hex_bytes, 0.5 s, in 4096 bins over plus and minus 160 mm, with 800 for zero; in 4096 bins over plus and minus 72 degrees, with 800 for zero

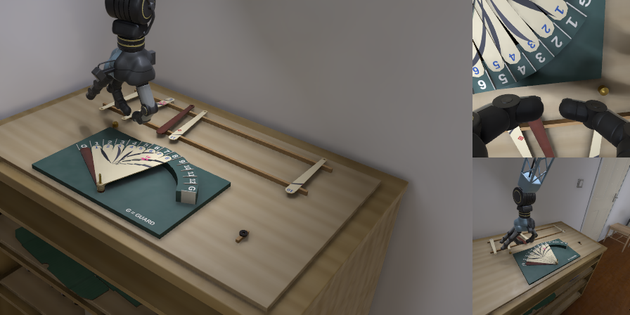R -204 610 1153, -2 100 4, -72 -5 69, 16, tips 0 -20 158, 30 124 157, 0 19 160, -30 125 157. Camera 1472, 4 52 85, 100 -7 0

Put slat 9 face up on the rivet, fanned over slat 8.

492B8A8ED80C8237ACE5C8008008008008008008008008008007EB810
